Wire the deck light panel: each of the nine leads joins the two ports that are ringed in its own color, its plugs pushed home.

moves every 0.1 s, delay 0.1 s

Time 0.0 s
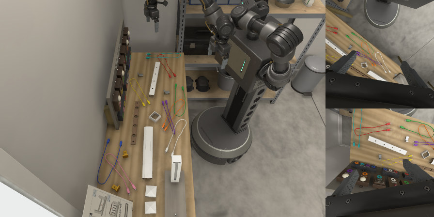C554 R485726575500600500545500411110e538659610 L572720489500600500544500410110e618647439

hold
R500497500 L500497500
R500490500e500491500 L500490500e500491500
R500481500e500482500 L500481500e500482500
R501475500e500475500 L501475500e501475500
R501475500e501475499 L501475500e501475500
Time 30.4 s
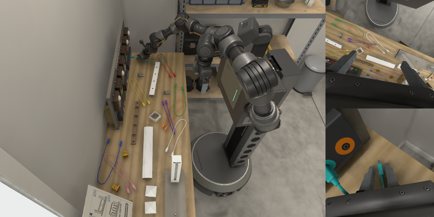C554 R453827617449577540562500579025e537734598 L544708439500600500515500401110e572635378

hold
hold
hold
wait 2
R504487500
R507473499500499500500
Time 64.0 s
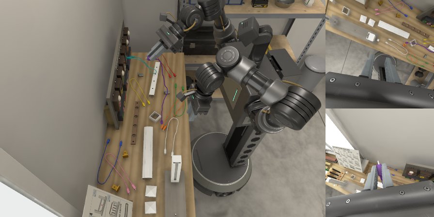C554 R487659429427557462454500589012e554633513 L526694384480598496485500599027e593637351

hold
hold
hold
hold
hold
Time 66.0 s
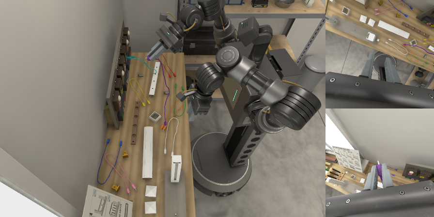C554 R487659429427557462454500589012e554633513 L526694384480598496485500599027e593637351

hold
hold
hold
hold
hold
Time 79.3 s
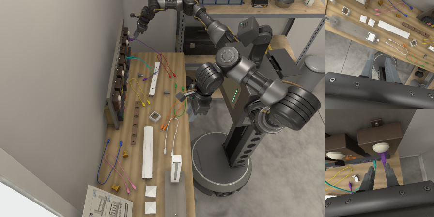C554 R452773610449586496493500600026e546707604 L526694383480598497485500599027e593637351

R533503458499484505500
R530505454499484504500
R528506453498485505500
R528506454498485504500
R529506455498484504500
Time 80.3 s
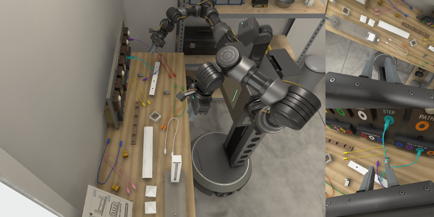C554 R479777571445577467448500585026e574721616 L526694384480598496485500599027e593637351

hold
hold
R496514496500503499474
R493528491500506499500
R490541487501508500500
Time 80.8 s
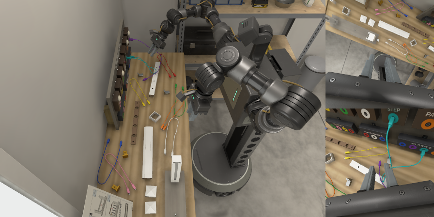C554 R479780569445576466449501586016e575721616 L526694384480598496485500599027e593637351

R488545485501509500500
R488548485500510500500
R488548485500510500500e467505489 Le501500500
R488548485500510500500e464509486
R488547485500510501500e464514484
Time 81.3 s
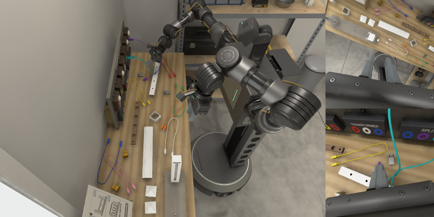C554 R473802562441577476462500593000e562720612 L526694384480598496485500599027e593637351

R489542488500509501500e469515485
R492537491500506500500e475517486
R493530493
R494523495
R497513498
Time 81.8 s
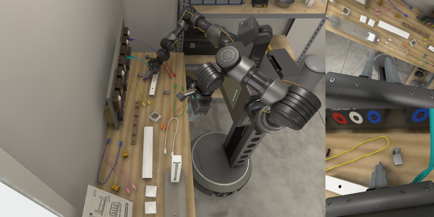C554 R468821557439577482472500596000e547727605 L526694384480598496485500599027e593636351

hold
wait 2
R500500500
R500500500500500500526
hold
hold
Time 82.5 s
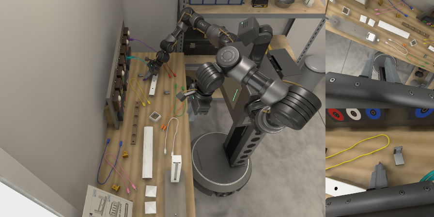C554 R468823557439577482472500596000e545729604 L526694384480598496485500599027e593636351

hold
hold
hold
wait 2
R498509500
R497517499500499501500
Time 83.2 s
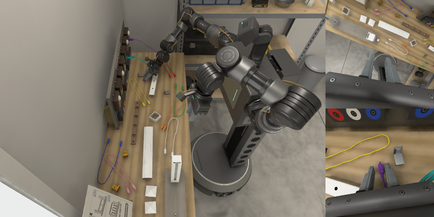C554 R468823557439577482472500596026e545729604 L526694384480598496485500599027e593636351

R497516499
R499507500500499500500
hold
hold
hold
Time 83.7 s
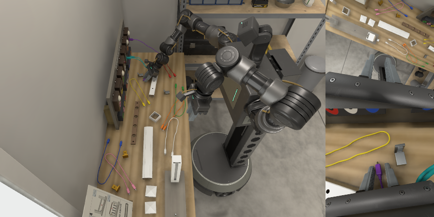C554 R467828557439577481471500596026e543731602 L526694384480598496485500599027e593636351

hold
hold
hold
hold
R500500500500500500474
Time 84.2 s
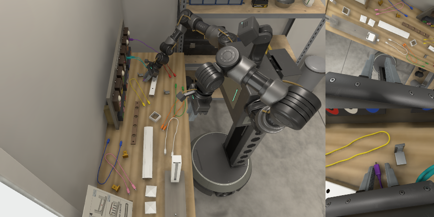C554 R467828557439577481471500596026e543731602 L526694384480598496485500599027e593636351

hold
hold
hold
hold
hold
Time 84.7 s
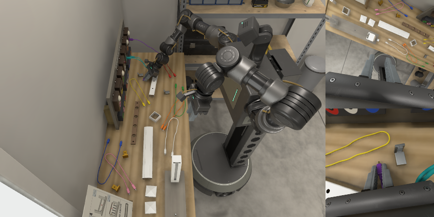C554 R467828557439577481471500596012e543731602 L526694384480598496485500599027e593636351

R500487500
R500473500
R499458501499501502500
R500452503499503503500
R499446505498504506500
R499444507498505507500
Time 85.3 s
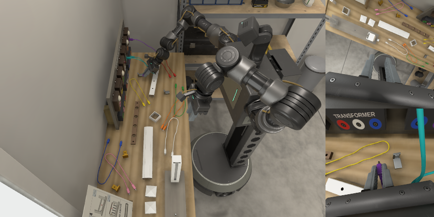C554 R466814557437575482472500596012e549726606 L526694384480598496485500599027e593636351

R497444511498505508500
R495445517498505508500
R492451527498506509500
R489459537498506509500
R485472545498506510500
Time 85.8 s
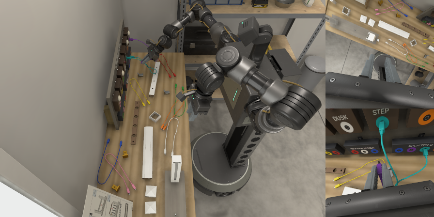C554 R465787564426566485481500598012e563721613 L526694383480598496485500599027e593636351

R483485549498506510500
R484505545499507510500
R485521536499507510500
R489534523500506509500
R492539512500505508500
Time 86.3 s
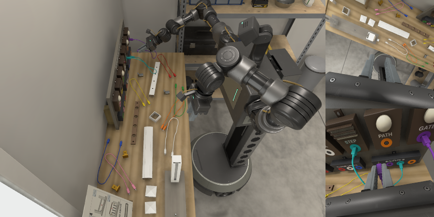C554 R458782584416554491490501600012e570722615 L526694384480598496485500599027e593636351

R494541504500504507500
R495542502500504506500
R495542502500504506500
R494540502500504506500
R490532501500503505500
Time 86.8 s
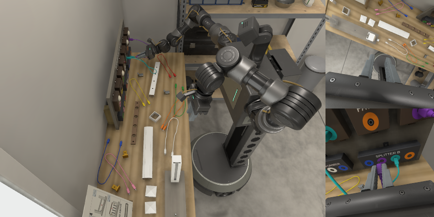C554 R454803589409542499498500600012e558729610 L526694384480598496485500599027e593636351

R487522501
R489510500500501501500
hold
R500500500
hold
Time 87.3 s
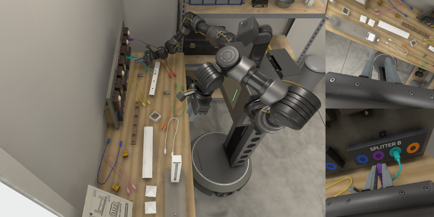C554 R450812589408538501501500600012e550737605 L526694384480598496485500599027e593636351

hold
hold
hold
R493499500
R486499500
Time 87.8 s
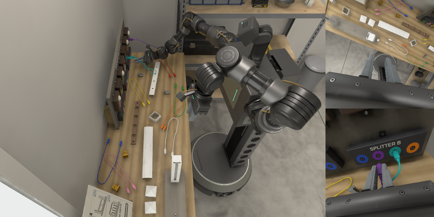C554 R450813589408538501501500600012e550737605 L526694384480598496485500599027e593636351

R482499500
R485500499
R488500500
R491499500
R494499500
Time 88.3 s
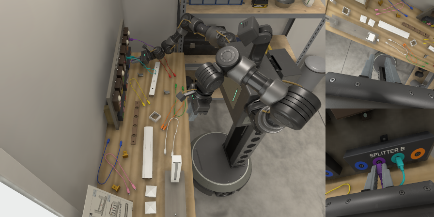C554 R443813590408539501501500600012e546738603 L526694384480598496485500599027e593636351

hold
hold
hold
R492498500
R488498500
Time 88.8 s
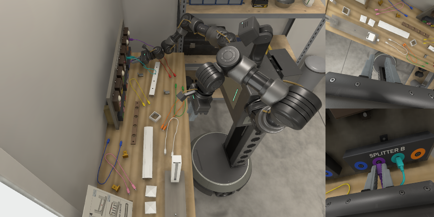C554 R443813590408539501501500600012e546738603 L527694384480598496485500599027e593636351

R484498500
R482499501500501502500
R481499501500501505500
R481500501500501508500
R481500501500501508500 L494502501
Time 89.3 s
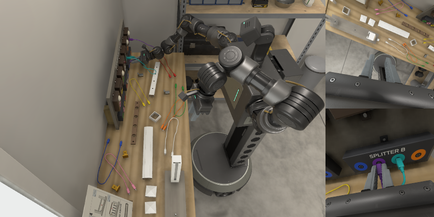C554 R442813590407538501501500600012e545739602 L528694383479598497485500599027e593636351

R481500500
R481500500499501501500
R481499500499501496500
R481499500499501494500
R482499501500500496500
